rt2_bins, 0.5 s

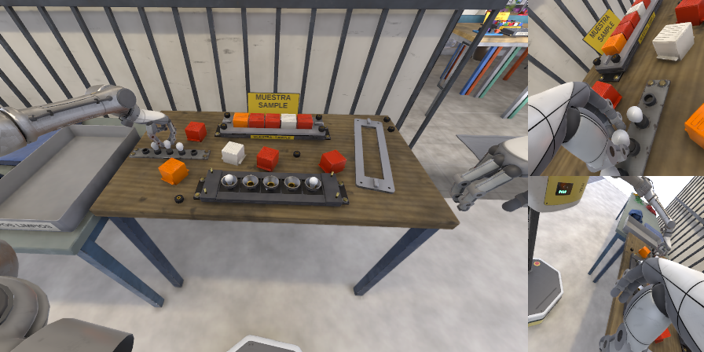R 418 -319 1112, 0 0 -100, 0 100 0, 59, tips 12 13 134, 26 88 135, 7 88 135, -11 44 71. L 706 497 911, 0 0 -100, -85 53 0, 18, tips 16 -32 134, 26 -67 135, 6 -66 134, -11 -43 67. Base. Head 11 46. Camera 134 15 1408, 68 13 -72, 18 -98 0

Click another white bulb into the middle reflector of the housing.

0 128 128 128 128 128 128 110 128 128 128 128 128 128 128 128 128 128 128 128 117 89 176 128 128 128 249 129 125 127 128 130 127 128 129 128 128 127 125 128 128 128 128 128
